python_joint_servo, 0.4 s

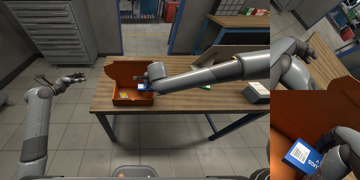R joints 96 60 -109 122 47 -58 101, 561 -72 931, -2 0 -100, 100 1 -2, 51, tips 17 14 124, 27 81 125, 6 81 125, -16 81 121. L joints -3 23 17 119 62 -56 67, 581 309 990, 44 -88 -15, -83 -47 30, 72, tips 16 -3 124, 28 -91 125, 6 -91 125, -17 -91 121. Torso joints 639. Base. Head 0 49. Camera 129 0 1391, 66 0 -75, 0 -100 0
right.servo_j([1.681, 1.045, -1.898, 2.136, 0.829, -1.010, 1.759])
right.gripper.move(0.051)
right.move_thumb(0.017, 0.014, 0.124)
right.move_index(0.027, 0.081, 0.125)
right.move_middle(0.006, 0.081, 0.125)
right.move_ring(-0.016, 0.081, 0.121)
left.servo_j([-0.054, 0.404, 0.297, 2.078, 1.086, -0.981, 1.178])
left.gripper.move(0.072)
left.move_thumb(0.016, -0.003, 0.124)
left.move_index(0.028, -0.091, 0.125)
left.move_middle(0.006, -0.091, 0.125)
left.move_ring(-0.017, -0.091, 0.121)
torso.move(0.639)
base.move(0.000, 0.000, 0.000)
head.move(0.001, 0.850)

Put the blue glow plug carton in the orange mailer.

right.servo_j([1.615, 0.823, -1.894, 1.971, 0.759, -1.029, 1.859])
right.gripper.move(0.036)
right.move_thumb(0.018, 0.029, 0.122)
right.move_index(0.026, 0.073, 0.124)
right.move_middle(0.006, 0.074, 0.123)
right.move_ring(-0.016, 0.079, 0.121)
left.servo_j([-0.054, 0.403, 0.296, 2.079, 1.085, -0.980, 1.179])
left.move_thumb(0.017, -0.003, 0.124)
left.move_index(0.027, -0.090, 0.125)
left.move_middle(0.006, -0.092, 0.125)
left.move_ring(-0.016, -0.091, 0.121)
